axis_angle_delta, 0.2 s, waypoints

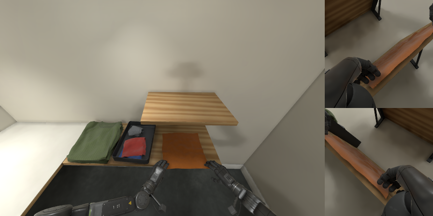R 400 -298 -16, 56 32 -76, 66 38 65, 73, tips 15 4 124, 21 92 125, 4 92 125, -13 90 122, -27 85 110. L 405 -14 -16, 56 -32 -76, -66 38 -65, 74, tips 15 -3 125, 21 -91 125, 4 -92 125, -12 -91 122, -28 -91 108. Base. Head 0 35. Camera 77 -1 707, 82 0 -58, 0 -100 0

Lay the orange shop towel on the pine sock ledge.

right position: 0.2 0.1 0.1; rotation: -0.04 0.80 -0.60 0.5; gripper: 6.4; thumb: 0.0 0.6 0.0; index: 0.0 -0.6 0.0; middle: 0.0 -0.5 0.0; ring: 0.0 -0.5 0.0; little: 0.0 0.1 -0.2
left position: 0.2 -0.1 0.2; rotation: 0.37 0.93 -0.03 0.3; gripper: 6.6; thumb: 0.0 -0.4 0.0; index: 0.0 0.6 0.0; middle: 0.0 0.5 0.0; ring: 0.0 0.4 0.0; little: 0.0 0.5 0.1
base: 0.0 0.0 0.0
